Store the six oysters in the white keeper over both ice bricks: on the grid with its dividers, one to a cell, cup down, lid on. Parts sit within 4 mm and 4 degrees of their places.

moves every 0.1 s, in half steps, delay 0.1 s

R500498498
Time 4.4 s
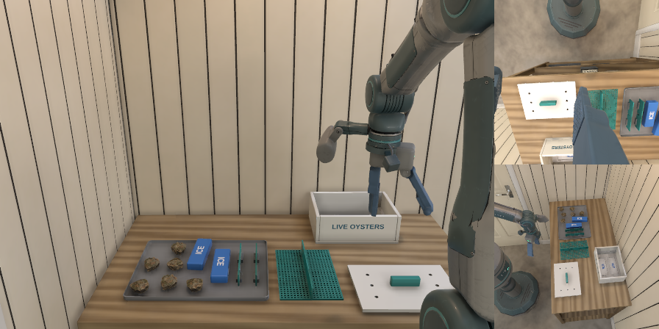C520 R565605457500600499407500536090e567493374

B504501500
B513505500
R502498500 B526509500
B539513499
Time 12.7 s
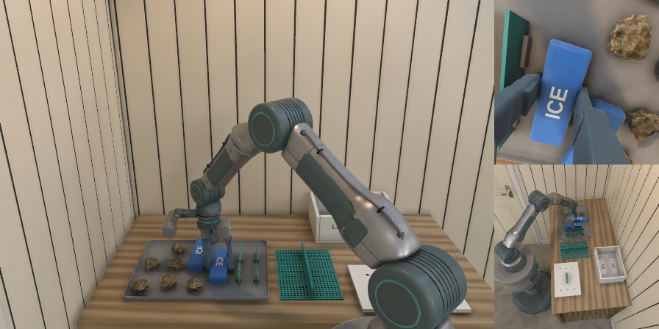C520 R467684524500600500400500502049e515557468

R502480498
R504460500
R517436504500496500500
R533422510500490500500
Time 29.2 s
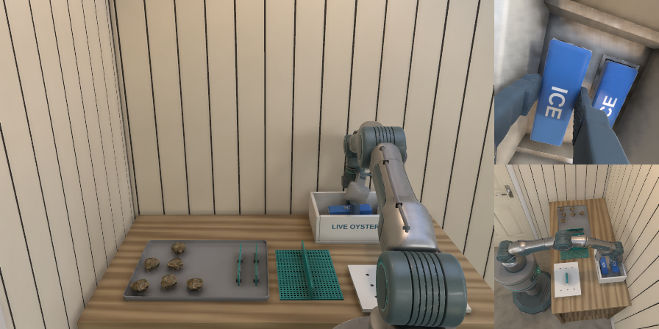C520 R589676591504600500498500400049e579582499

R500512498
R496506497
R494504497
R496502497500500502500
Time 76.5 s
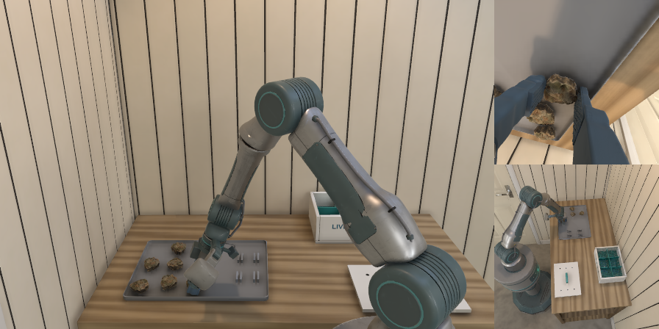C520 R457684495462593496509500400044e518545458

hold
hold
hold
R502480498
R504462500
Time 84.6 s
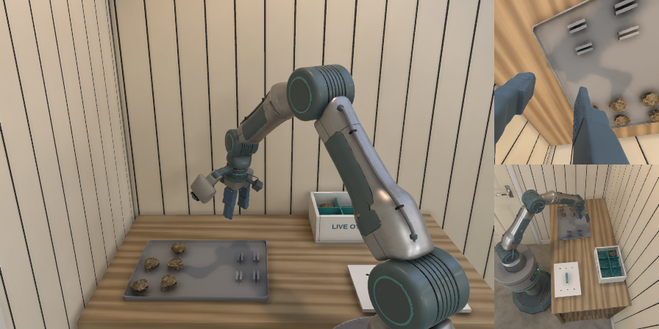C520 R477652543483597516437502423057e533539462

R389524435505520507500
R390528437505518507500
R394534438503514506500
R404536443503508506500
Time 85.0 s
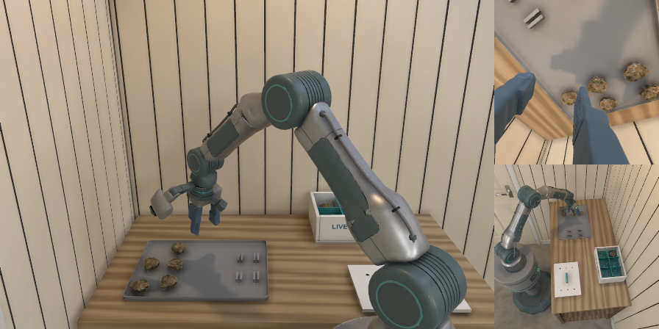C520 R453657529482596523425502434057e520542456

R432536458502504504500
R461528475
R485514490
R498504496
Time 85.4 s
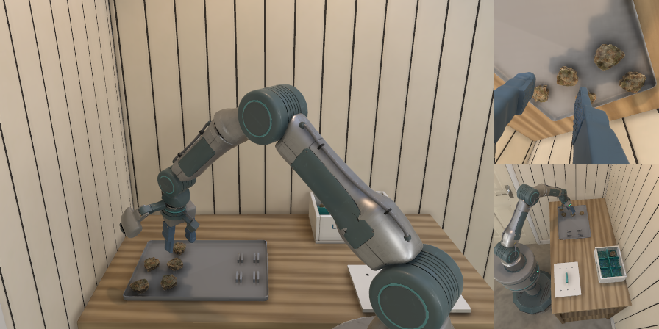C520 R438665520482595525422501437057e510548454

hold
hold
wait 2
R504496500
hold
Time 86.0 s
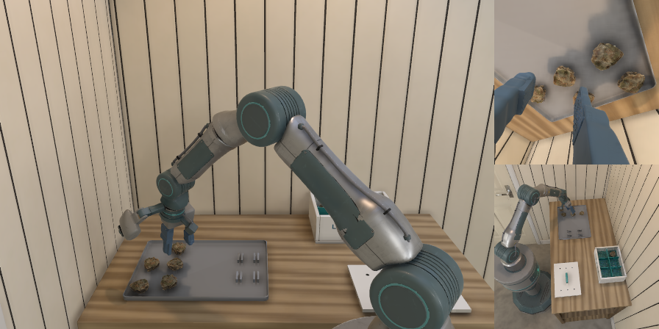C520 R437666520481595525422501437057e510548454

hold
hold
R496512500
R493530505498500502500
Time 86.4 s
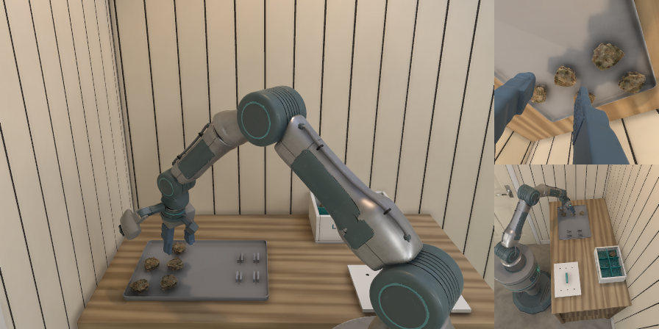C520 R438666520481595525422501437057e510548454

R489548509
R487552512
R489548509
R493536509
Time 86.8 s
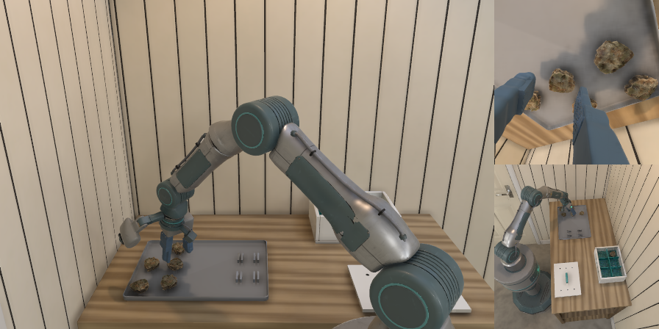C520 R435676522480595523422499437057e506555458

R497528508
R499522506
R498514502
hold
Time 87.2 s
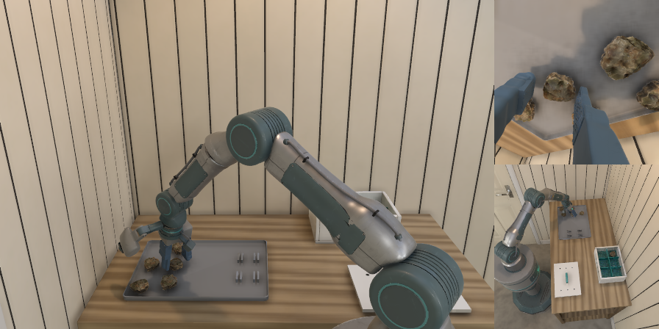C520 R434683524480595524422499437057e504561460

hold
R502496498500500500480
hold
hold
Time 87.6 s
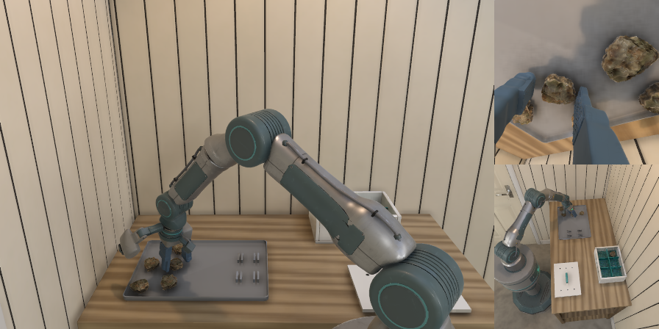C520 R434684525480595524422499437057e503562461

hold
hold
hold
R502480498
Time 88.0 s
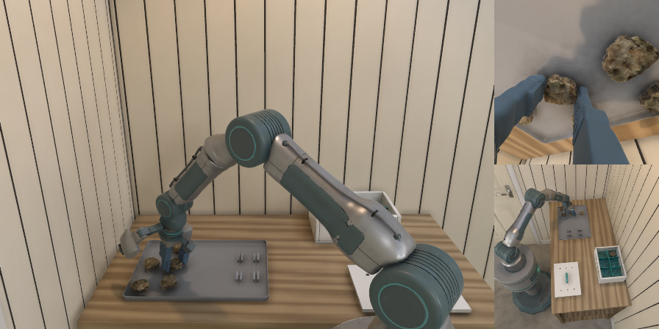C520 R434684525480595523422499437044e503562461

R504460498500500500490
R516436502500498500500
R537426508500496500500
R563426519500492500500
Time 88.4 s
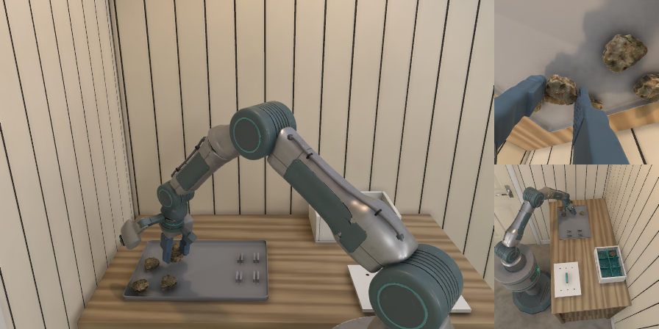C520 R436675525480595523423499436044e506557459

R584436526500488500500
R594448531500484500500
R598456530500482498500
R600464530500480498500
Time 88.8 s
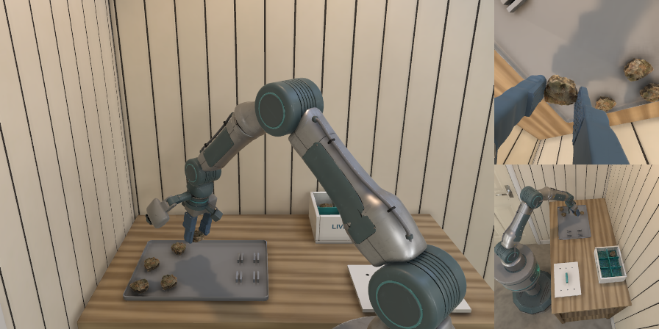C520 R454662532477595522430499429044e519545459

R605468532500478498500
R605472534500476498500
R605474534500476500500
R605478532500474500500
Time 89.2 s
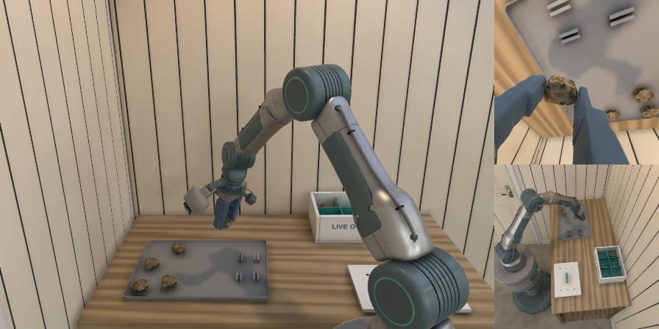C520 R476656540474595517443499418044e532539462

R607480531500474498500
R607482533500474498500
R607484533500474498500
R607486533500474498500
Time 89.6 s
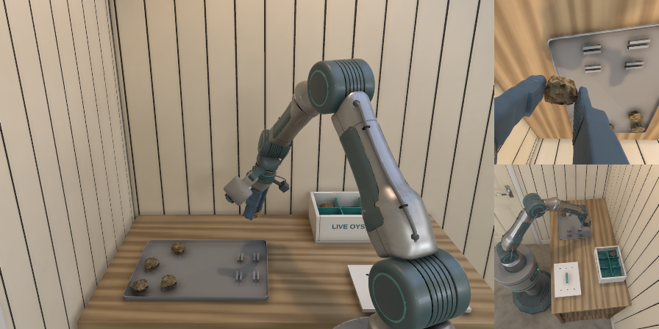C520 R498652547471595511460498408044e544537465

R607488531500474498500
R607490533500476500500
R607492533500478500500
R607494533500478498500
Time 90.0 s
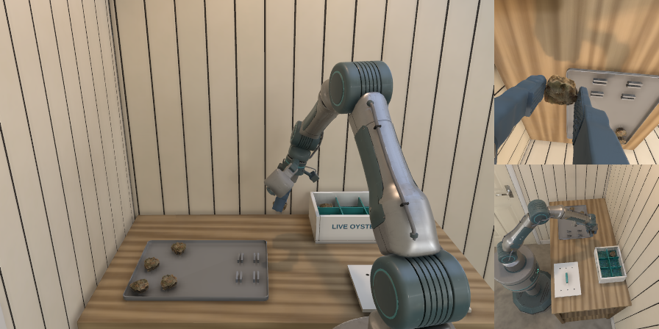C520 R521650555469595505478498403044e556538471

R607496533500480498500
R607500533500482498500
R607502533500484498500
R607508531500488500500
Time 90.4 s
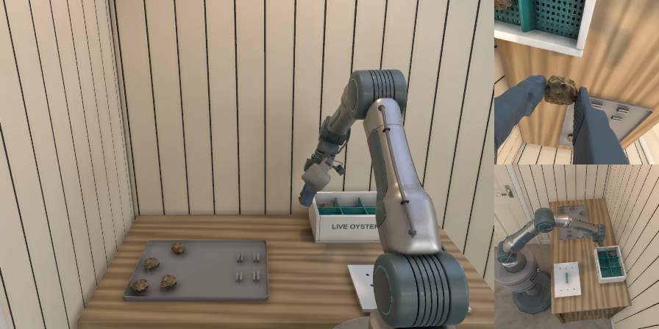C520 R544651563469595500493497400044e566544477

R600514530502492500500
R575520523
R546522513
R521514504500500498500
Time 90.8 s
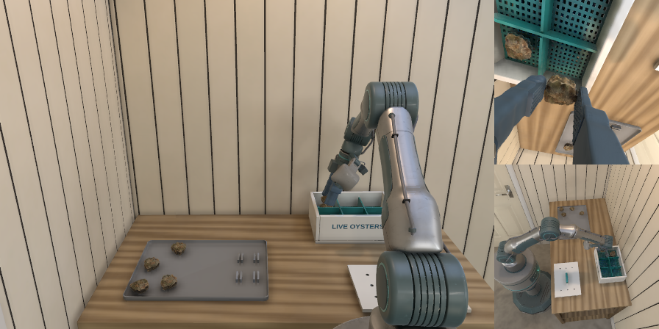C520 R562655570468595498498498400044e576551483

hold
hold
hold
hold
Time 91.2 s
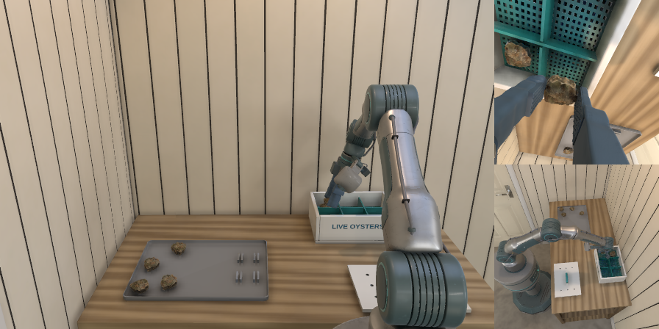C520 R564656570469595498498497400044e577553485

R500514498
R500532498
R500540498
R502538498
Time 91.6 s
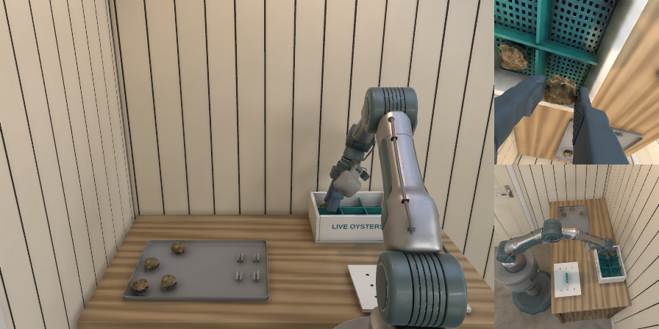C520 R564661570469595498498497400044e577555486

R502538496
R502534496
R500528496
R500524498
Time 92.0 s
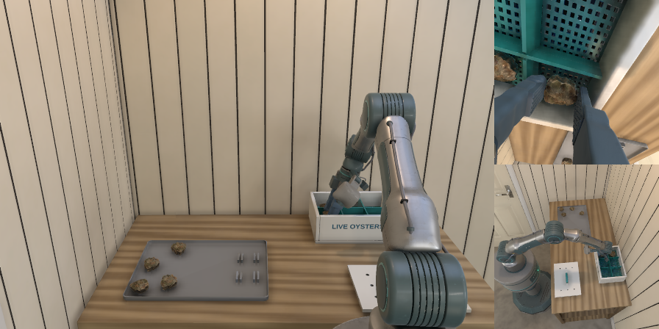C520 R564669570469595498498497400044e577558488

R502514498
R502504498500500500510
R502498496500500500504
hold
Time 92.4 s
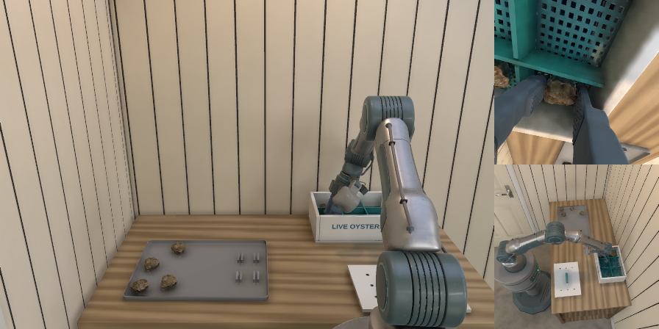C520 R564672570469595498498497400044e577560490

hold
hold
hold
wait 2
R500480498
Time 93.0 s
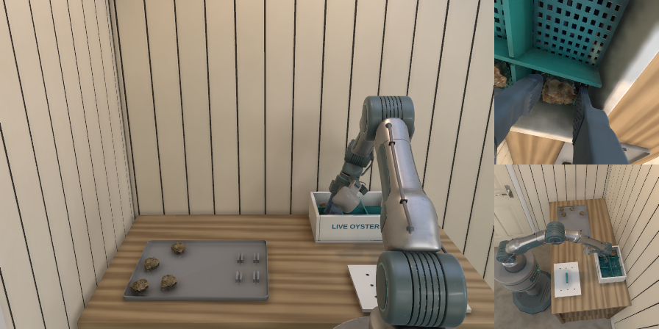C520 R564672570469595498498497400048e577560490

R500462498
R502444498
R500436496
R489428489502498500500
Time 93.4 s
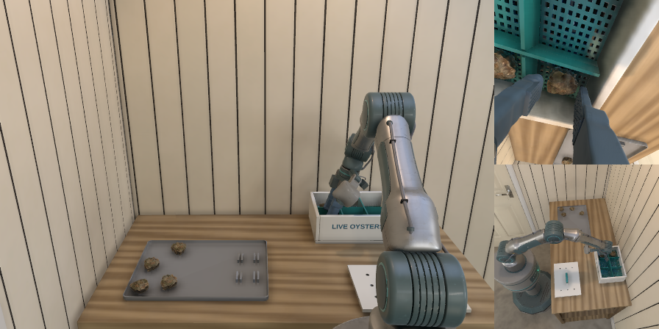C520 R564666570469595498498497400048e577557488

R471424479504492498500
R443434461505482495500
R415448448509472493503
R400466440511464491500
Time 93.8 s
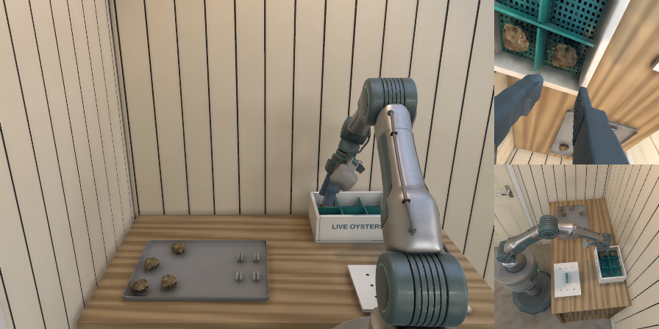C520 R557651566471596499504500400048e573547480

R396478436513458488504
R396490436515452488500
R396494436515448488500
R395498434516444486500
